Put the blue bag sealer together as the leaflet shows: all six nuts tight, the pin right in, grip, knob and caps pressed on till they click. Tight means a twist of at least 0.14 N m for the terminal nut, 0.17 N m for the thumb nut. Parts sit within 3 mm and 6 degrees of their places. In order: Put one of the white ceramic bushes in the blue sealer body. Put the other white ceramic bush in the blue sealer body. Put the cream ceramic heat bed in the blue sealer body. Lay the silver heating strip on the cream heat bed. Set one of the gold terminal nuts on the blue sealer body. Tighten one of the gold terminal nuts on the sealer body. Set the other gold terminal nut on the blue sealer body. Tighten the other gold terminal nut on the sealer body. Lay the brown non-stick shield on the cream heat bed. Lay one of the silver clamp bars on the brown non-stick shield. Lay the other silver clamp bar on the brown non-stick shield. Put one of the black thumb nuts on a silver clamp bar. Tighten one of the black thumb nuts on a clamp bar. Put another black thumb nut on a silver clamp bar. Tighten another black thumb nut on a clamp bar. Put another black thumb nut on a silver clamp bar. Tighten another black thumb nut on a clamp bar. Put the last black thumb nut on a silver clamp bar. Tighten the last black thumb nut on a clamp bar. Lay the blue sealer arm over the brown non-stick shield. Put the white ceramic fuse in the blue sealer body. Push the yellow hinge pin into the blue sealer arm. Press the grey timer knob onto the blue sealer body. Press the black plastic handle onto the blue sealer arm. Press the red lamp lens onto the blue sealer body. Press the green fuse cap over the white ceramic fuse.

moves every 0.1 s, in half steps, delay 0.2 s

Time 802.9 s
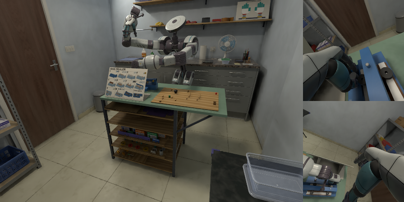C525 R448511680501600500439501421119t521486652i530630654m506630655e419529779 L431633655500600500600500492018t521462653i534425655m509423655e566564622

hold
hold
L500500500
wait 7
Lt501488497i499506498m500506498
Lt500497499i500502499m500502499
Lt500501500i500499500m500499500
L500500500
Li500499500m500499500
Lt500501500i500499500
Lt500503500i500497500m500497500
Lt500507500i499491500m500493500
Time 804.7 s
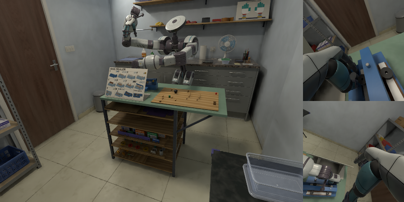C525 R448511680501600500439501421119t521486652i530630654m506630655e419529779 L431633655500600500600500492022t521464653i534423655m509421655e566564622

Lt500509500i500489500m500490500
Lt501510500i500489500m500490500
Lt501509500i500490500m500490500
hold
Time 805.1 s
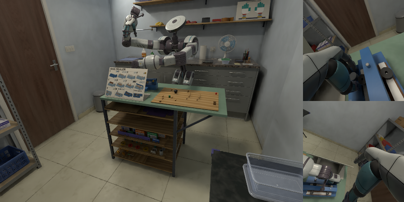C525 R448511680501600500439501421119t521486652i530630654m506630655e419529779 L431633655500600500600500492039t521472653i534413655m509412655e566564622

Lt500503500
hold
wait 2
L500494500
L500476500
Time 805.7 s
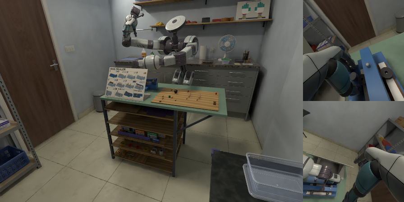C525 R448511680501600500439501421119t521486652i530630654m506630655e419529779 L431633655500600500600500492055t521480653i533405655m509404655e566565622

L503454499
L517430493
L537424487500502500500e537458478
L571444473500504500500e568464466
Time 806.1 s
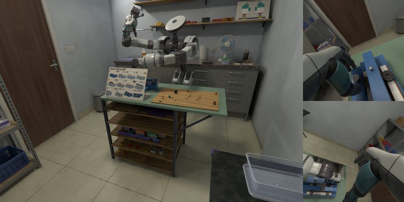C525 R448511680501600500439501421119t521486652i530630654m506630655e419529779 L431627655499600500600501492055t521480653i533405655m509404655e566562622

L598474464501508498500e593480461
L612498457501508498500e608496462
L615504456503508499500e612502468
L615510456501508498500e615506474
